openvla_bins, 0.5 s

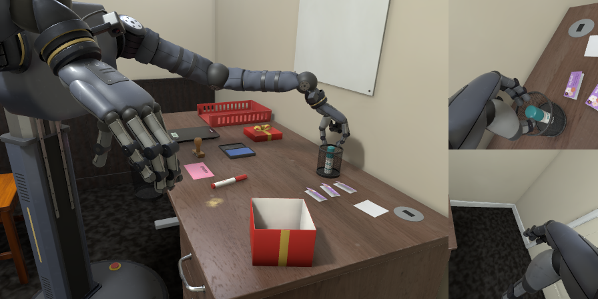R -115 22 417, -1 93 37, 91 16 -39, 96, tips 15 -12 123, 21 106 124, 4 106 125, -13 107 122, -28 104 102. L 369 -26 1116, -1 93 37, -98 -7 17, 29, tips 15 -25 124, 24 -69 125, 7 -69 125, -10 -41 64, -22 -40 58. Camera 503, 1 -93 -37

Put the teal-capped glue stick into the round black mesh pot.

128 128 128 128 128 128 255 128 128 128 128 128 128 128 128 128 128 128 128 128 128 128 90 77 116 128 128 128 77 128 128 128 128 128 128 128 128 128 128 128 129 128 128 129
